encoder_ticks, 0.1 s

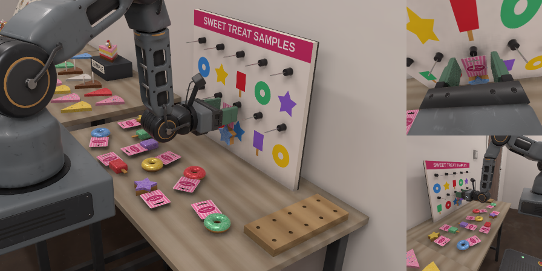R joints -20 60 114 21 -84 -2, 583 120 146, 100 -1 -2, -1 -100 1, 62. Torso joints 542. Camera -63 -700 571, 52 73 -43, 82 -57 3
1820,2731,3350,2285,1094,2022,62,542

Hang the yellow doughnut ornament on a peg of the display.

1811,2702,3411,2279,1099,2031,66,542
